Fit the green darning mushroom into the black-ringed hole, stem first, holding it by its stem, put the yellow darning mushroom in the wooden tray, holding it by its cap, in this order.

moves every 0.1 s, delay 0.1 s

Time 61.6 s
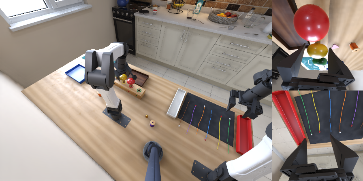C553 R637628311499600499416499554075 L476634386485596521421501438075

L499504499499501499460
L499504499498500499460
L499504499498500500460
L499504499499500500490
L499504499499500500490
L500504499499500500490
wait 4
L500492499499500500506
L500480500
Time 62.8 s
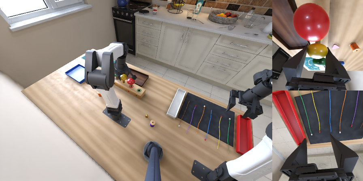C553 R637628311499600499416499554075 L476634386485597522421502439058

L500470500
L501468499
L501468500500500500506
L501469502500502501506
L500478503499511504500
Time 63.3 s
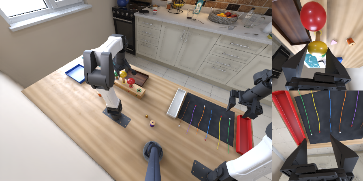C553 R637628311499600499416499554075 L476623385485597521421501439060

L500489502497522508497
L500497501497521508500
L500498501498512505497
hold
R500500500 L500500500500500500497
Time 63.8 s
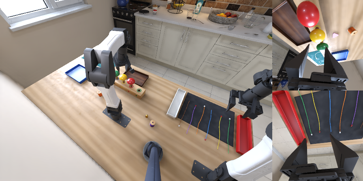C553 R637628311499600499416499554075 L476618386483596522410494457050

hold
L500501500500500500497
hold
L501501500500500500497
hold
